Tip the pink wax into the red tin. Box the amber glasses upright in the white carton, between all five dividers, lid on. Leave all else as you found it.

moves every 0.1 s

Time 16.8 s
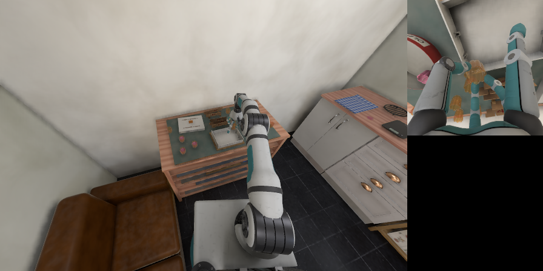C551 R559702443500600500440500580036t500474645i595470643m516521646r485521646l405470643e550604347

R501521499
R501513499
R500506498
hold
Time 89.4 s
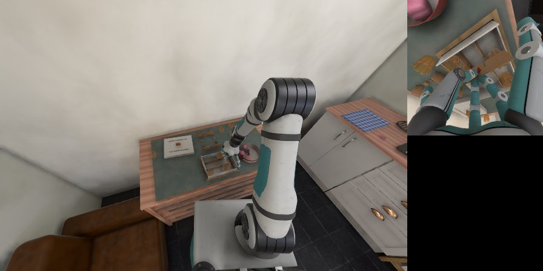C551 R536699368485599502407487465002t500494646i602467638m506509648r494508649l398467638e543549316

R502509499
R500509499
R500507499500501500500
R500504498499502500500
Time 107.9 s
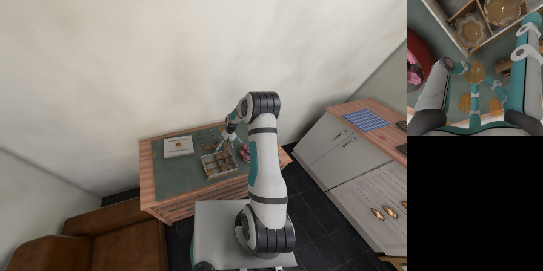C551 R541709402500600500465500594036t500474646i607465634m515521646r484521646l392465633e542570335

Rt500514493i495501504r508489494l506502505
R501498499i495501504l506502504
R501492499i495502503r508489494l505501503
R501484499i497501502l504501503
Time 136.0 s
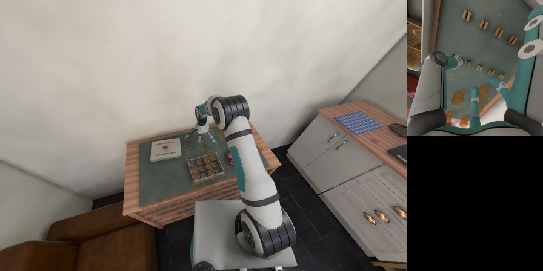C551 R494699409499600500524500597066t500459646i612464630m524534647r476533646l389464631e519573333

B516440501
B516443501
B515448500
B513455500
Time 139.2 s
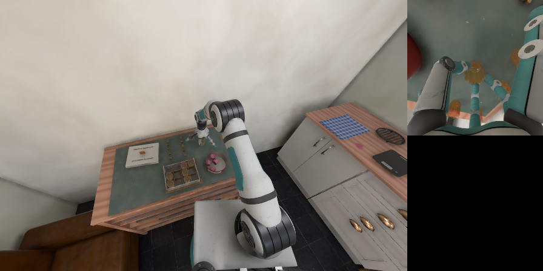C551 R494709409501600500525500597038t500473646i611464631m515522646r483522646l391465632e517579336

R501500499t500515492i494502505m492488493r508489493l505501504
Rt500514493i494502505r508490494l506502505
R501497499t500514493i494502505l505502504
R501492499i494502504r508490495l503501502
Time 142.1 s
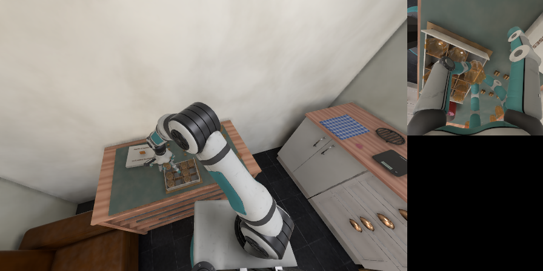C551 R438696352500600500523500597036t500474645i590471645m515521646r484522646l405469643e492560305

R501513499501500501500
R501520499
R502525499
R501521499
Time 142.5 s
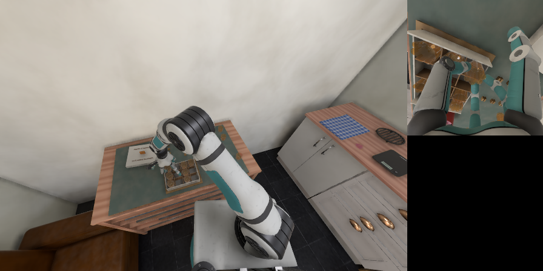C551 R438706352500600500523500597036t500474645i590471645m515521646r484522646l405469643e489565308

R501514499
R501506499
hold
hold
Rt500511495i499500500m494492496r506493496l496499497
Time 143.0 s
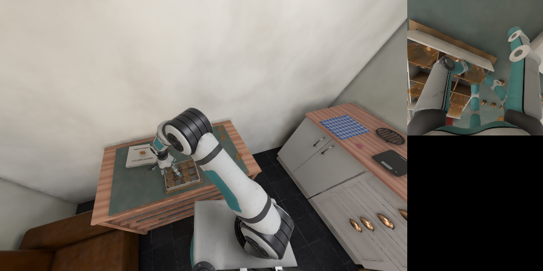C551 R438709352500600501523499597036t500474645i590471645m515521646r484521645l405469643e487567309

R501501499t500504499m498497499r502497499l499500499
R501500499t500499500i501500500m500501500r500501500l499500500
Ri501500500r500501500
R502499498t500499500m501501500r500501500
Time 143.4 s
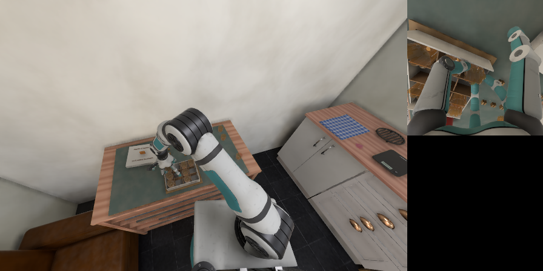C551 R438709352500600501523499597039t500473646i590471645m516522646r483522645l406470644e487567309

R502498498t500499500r500501500
R502493499t500496500i504499498m503503500r498503501l496499498
R503486500t500491501i510496494m505507500r495507501l492497495
R511479506500499500500t500487501i513495492m507509500r493510501l488496491
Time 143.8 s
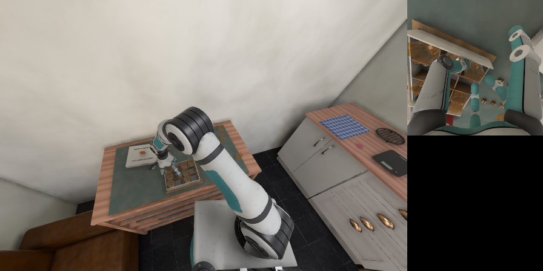C551 R438706352500600501523500597046t500469646i594470643m518525646r482525646l402468641e489565308

R522477514i513495492m506508500l492497494
R533483522500498500500t500495500i512496491r497505500l493498495
R541492527500498500500i510497492l494498494
R543497529500498500500
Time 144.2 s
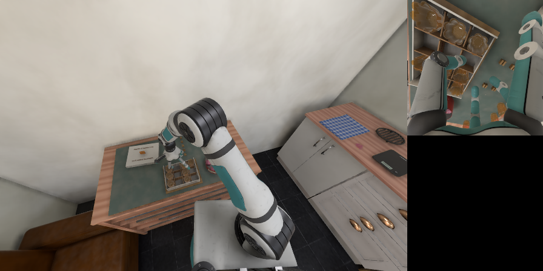C551 R451699362499600500520500598065t500459647i609465633m524533646r476533646l393465635e497560311

R543498529500498500500l494498494
R543499529500497500500l494498495
R543499529i501500499
R543499529501498499500l496499496
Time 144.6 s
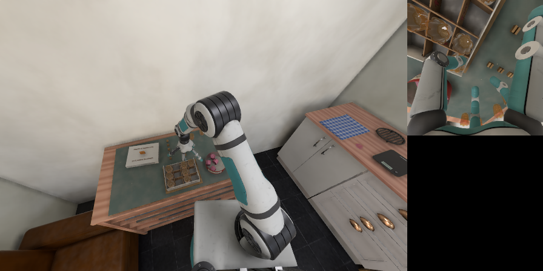C551 R470699375499600500517500599065t500460646i612464630m524533646r476533646l389464631e507560317

R543499529501498499500l498499498
R543499529500498500500
R543499529500498500500
R543499529501497499500
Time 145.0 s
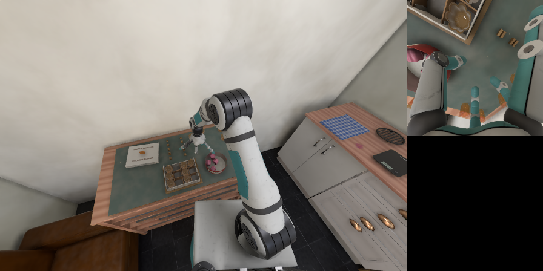C551 R486699386499600500514500599065t500460646i613464629m524533646r476533646l387463629e516561324

R543499528
R543499529500498500500
R543499529500498500500
R544499529501498500500
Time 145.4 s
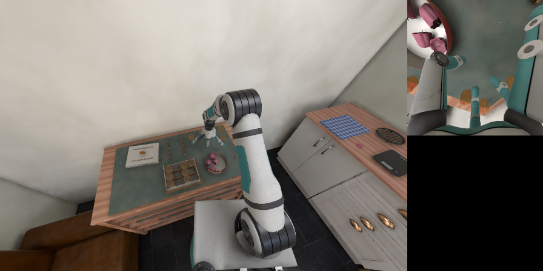C551 R505699400499600500510500599065t500460646i613464629m524533646r476533646l387463629e525565330

R543498529501498500500
R543499529500498499500
R542500529500498499500
R539503526501498500500
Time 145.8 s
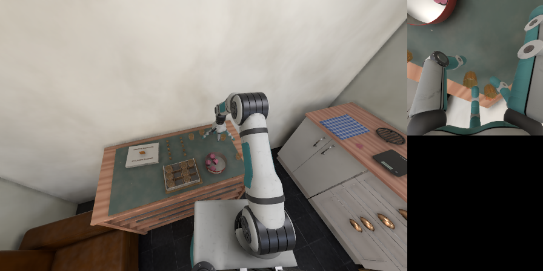C551 R526699414500600500506500600065t500460646i613464629m524533646r476533646l387463629e534572336

R534505522501498500500
R523507514
R512508507
R505505502
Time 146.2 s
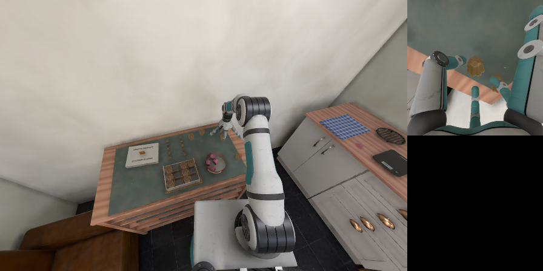C551 R537703421499600500505500600065t500460646i613464629m524533646r476533646l387463629e539578339

hold
hold
hold
R499504498500499500500t500503500m498498500r501497500
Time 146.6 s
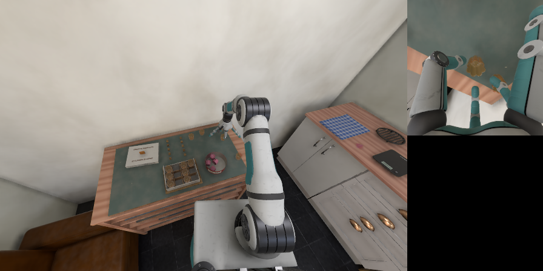C551 R537703422500600500505500600065t500460646i613464629m524533646r476533646l387463629e540579340

R499509498t500507500m496495500r503495500
R499511498t500510500m494493500r505492500
R500509499t500511500m494491500r507491500
R501507499t500511500m493491500r507491500
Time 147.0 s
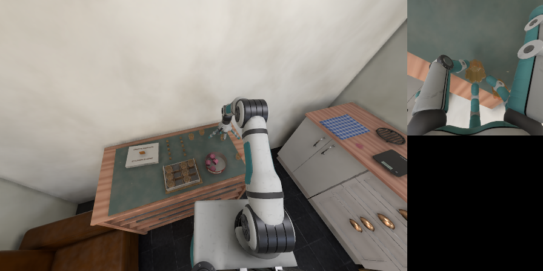C551 R536708421500600500504500600048t500469647i613464629m519527646r481527646l387463629e539581341

R501504499t500505500m494491500r507491500
R501501499t500505500m497496500r503496500
R501501499t500504498i499500501r501498498
Rt500510495i496501504m496495496r504494496l503501503
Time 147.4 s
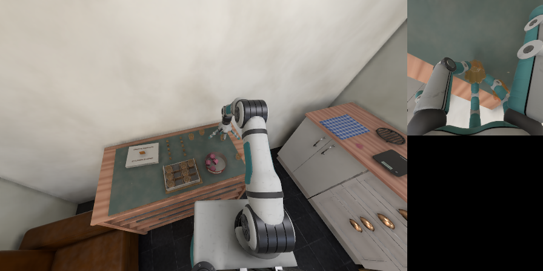C551 R536709421500600500504500600038t500474647i613464629m516522647r484522647l387463629e539582342

Rt500515492i494502505m492490494r508490494l506502505
Rt500516492i494502506m492489493r508489494l507502506
R501498499i494502505r509488494l506502505
R501492499i494502505m492489494l506502505
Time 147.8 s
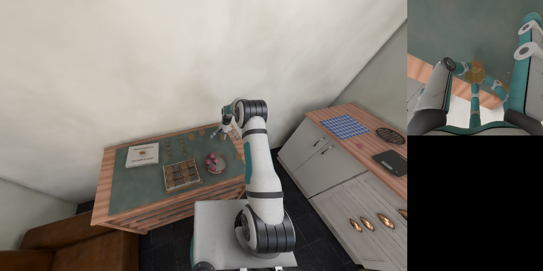C551 R536709421500600500504500600036t500475646i606466635m516522646r484522646l394465635e539582341

R501484499i494502505l506502505
R500469498i494502504l506502504
R496460495
R482465485500499500500
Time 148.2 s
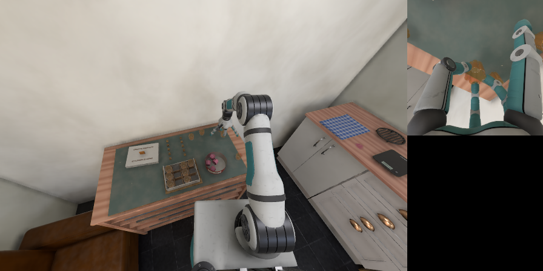C551 R534695420500600501504499600036t500475646i599468640m516522646r484522646l401468640e539574337

R468477474499498500500i496501502l504502503
R460488468499497500500i495502503l506502503
R457496466500497500500
R457499465500497500500i495501502l502501501
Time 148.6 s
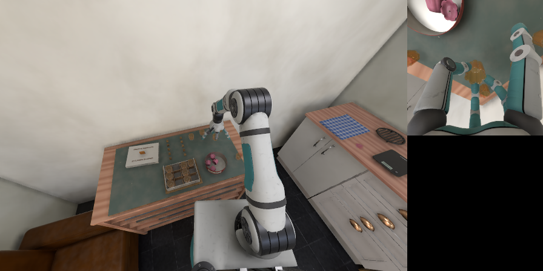C551 R516691406500600500499500600036t500475646i594470643m516522646r484522646l407470643e531564330

R458499465500497500500l503501502
R458499466500497501500i497501501l504501502
R457499466499497501500i497501501l503501501
R457499465499497500500
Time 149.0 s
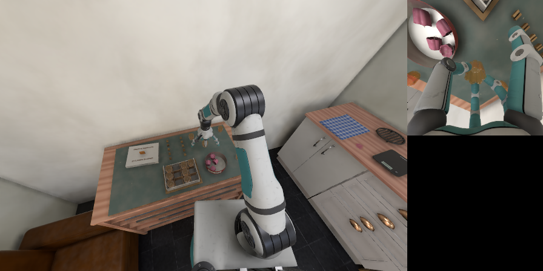C551 R497691391500600500495500600036t500475646i590471644m516522646r484522646l410471645e522558323

R457499465500497500500l501500500
R458499465500497501500
R458498466500497501500
R458499466499497501500
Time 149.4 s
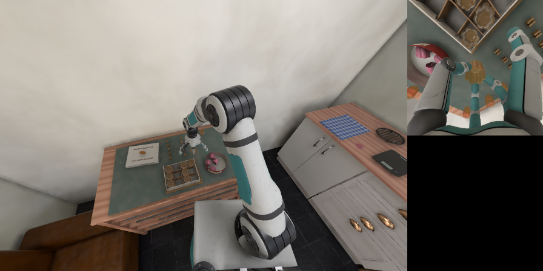C551 R477691377500600501490499600036t500475646i589471645m516522646r484522646l410471645e513555316

R457499466499497500500
R457499466500497500500
R458499466500497501500
R462501468500497501500
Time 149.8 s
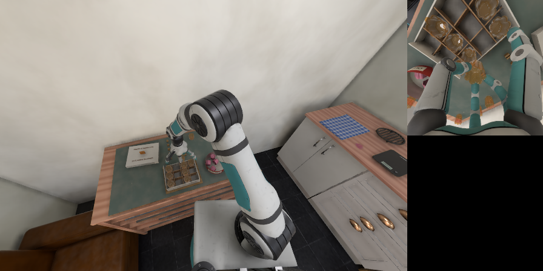C551 R458692362500600500486500599036t500475646i589471645m516522646r484522646l410471645e504554309

R466504472500497501500
R477508481
R489510490
R498506496
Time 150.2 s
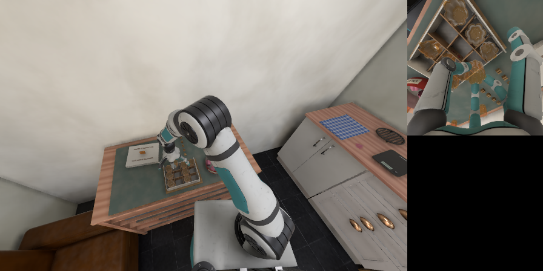C551 R449696355500600500484500599036t500475646i589471645m516522646r484522646l411471645e498556306

hold
R501498499
hold
R501500499
R501506499
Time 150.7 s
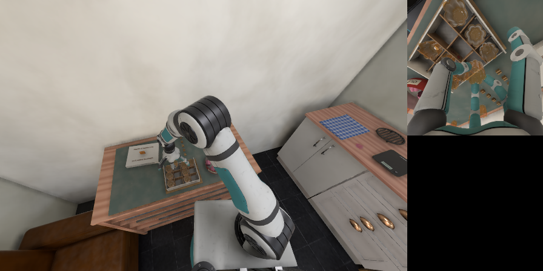C551 R449696355500600500484500599036t500475646i589471645m516522646r484522646l411471645e497557307

R502513500
R502521500499499500500
R501525499
R501521499500500500500
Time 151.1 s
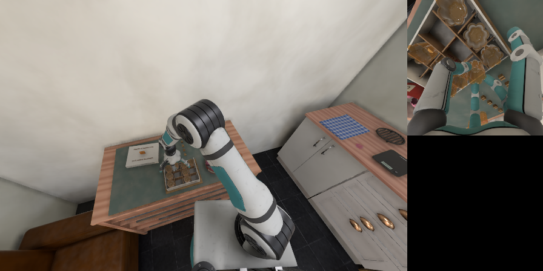C551 R449705355500600499483501599036t500475646i589471645m516522646r484522646l411471645e494562310

R501513499
R501505499
hold
hold
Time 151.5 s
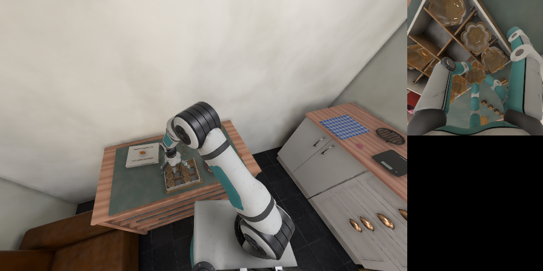C551 R449708356500600500483500599036t500475646i589471645m516522646r484522646l411471645e493564311

R501500499t500511495m493491495r506491495
R501501499t500504499m498497499r502497499
Rt500499500m500501500r500501500
R502500499
Rt500499500m500501500r500501500
R501498499t500499500m501500500r499500500
R501492499t500496500i502500499m502502500r498502500l498500499
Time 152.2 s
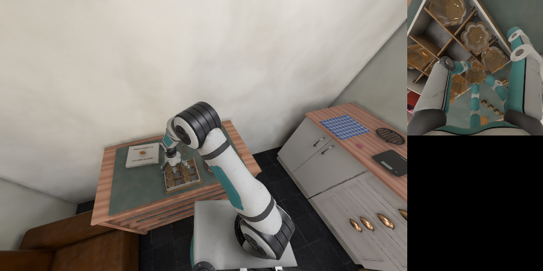C551 R449708355500600499483501599040t500473646i589471645m517523647r483524647l410471645e493564311

R503485501t500491500i509497496m504506500r495505500l491497495
R509479512500498500500t500489500i513496493m506508500r494508500l487496492
R515477525500496500500t500489500i516495490m506509500r494508500l487496492
R521484537500494500500i513496491m504506500l488496492
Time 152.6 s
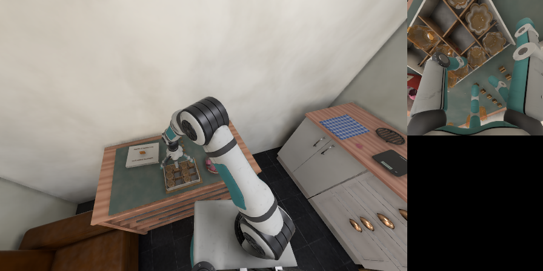C551 R454700364500600499479500598061t500461646i603467637m523531647r477531647l398467637e498561312

R525492544501493500500i511496491m502503500l491497494
R527498547501493500500l492497494
R527499547500493500500i504499496l495498495
R527499547500492499500l497499497
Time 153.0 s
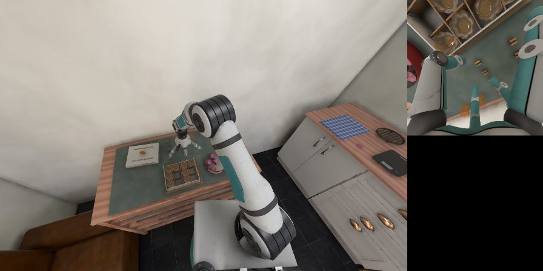C551 R464699382499600499469501595066t500459646i611464630m524533647r476533647l389464631e504565320

R527499546501492499500
R526499546501493500500
R527499547500493500500
R527499547500492500500l496499496
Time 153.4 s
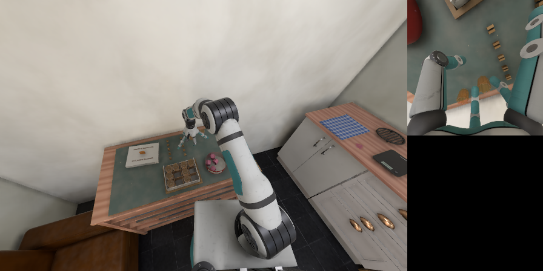C551 R477699406500600499457501590066t500459646i612464629m524533647r476533647l390464632e510574330

R527499547501492500500
R527499546501493500500l497499497
R526499546501493500500
R524501543501493500500
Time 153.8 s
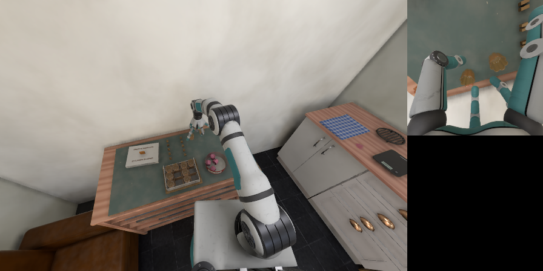C551 R488699426500600499447501584066t500459646i612464629m524533647r476533647l390464632e516587339

R522505537501494500500l496499496
R515508525501496500500
R508508513
R503504504l497499497
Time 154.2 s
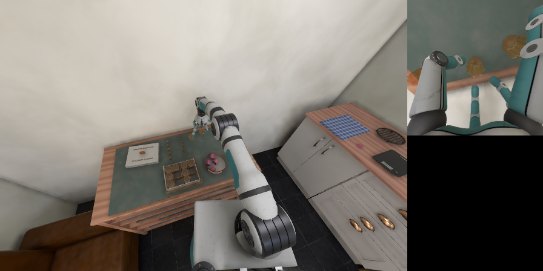C551 R494703436500600499442501582066t500459646i612464629m524533647r476533647l389464631e519602344

hold
hold
R501505498t500501501m499499500r501499500l499499498
R502510498501500501500t500504501m497496500r503496500
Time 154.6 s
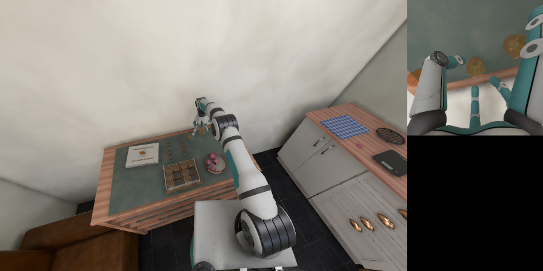C551 R494705436500600500442500582065t500459647i612464629m524533647r476533647l389464631e519603345

R502511498t500508500m495493500r505493500
R501508499t500510500m493491500r507491500
R501507499t500511500m493490500r507490500
R501504499t500511500m493490500r507491500l496499496
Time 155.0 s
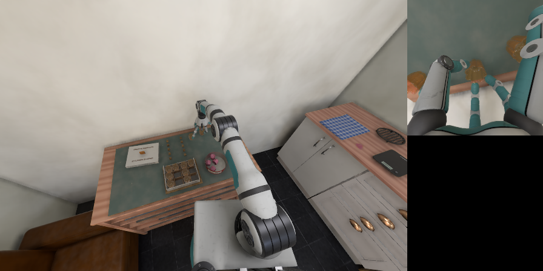C551 R494709436500600500442499582041t500471647i612464629m517523647r483523647l392464633e519605345

R501502498t500503499m498498499r502498499
Rt500507497i498500502m496494497r504495497l498500498
R501501498t500512493i496501504m493491494r506491494l501501501
Rt500514493i494502505m492489494r508489494l504501503
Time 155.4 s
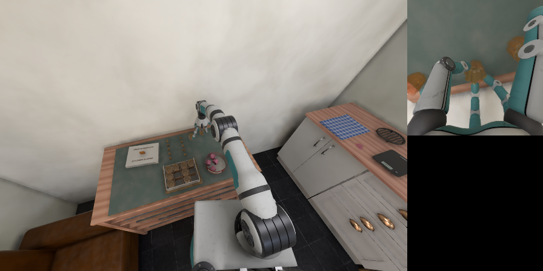C551 R494709436500600500442499582036t500474646i610464631m515522646r485521646l394466635e519605345

Rt500514493i494502505m492488494l504501504
R501498499i494502505l504501503
R501492499i494502505
R502485499i494502504l503501502
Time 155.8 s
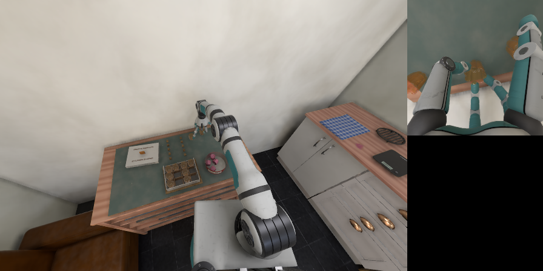C551 R494709436500600500442499582036t500474646i604466636m515522646r485521646l398467639e519605345

R502473498i494502504l503501502
R501464496i493502504l503501502
R498464483500501500500t500514493i493502504r508489494l503501502
R495472468500502500500i493502504r509489494
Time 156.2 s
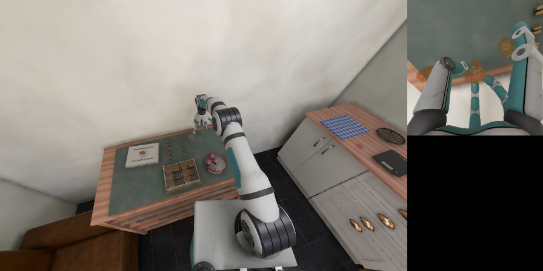C551 R493694431500600501443499582036t500474646i595469642m515522646r485521646l402468641e519592342

R493483456500502500500i493502503l502501501
R493493451499503500500i495502503
R493498449499503500500
R492499449499503500500m492488493l503501501
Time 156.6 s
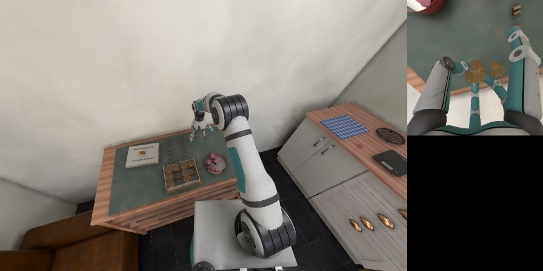C551 R490691413500600501446499584036t500474646i590471645m515521646r485521646l404469642e518572332

R492499449499503500500
R492499448500503500500l504501502
R493499449500503500500l505501502
R493498449499503500500
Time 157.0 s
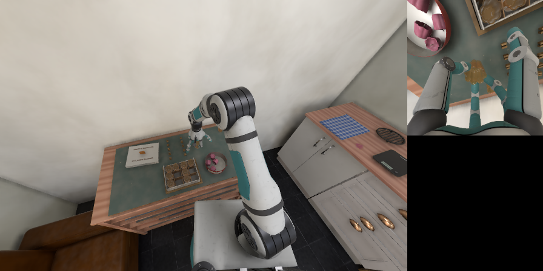C551 R485691388500600501451499587035t500474646i589471645m515521646r485521646l409470644e516559321

R492499449499503500500
R492499449499503500500
R493499449499503500500
R493499450500503500500
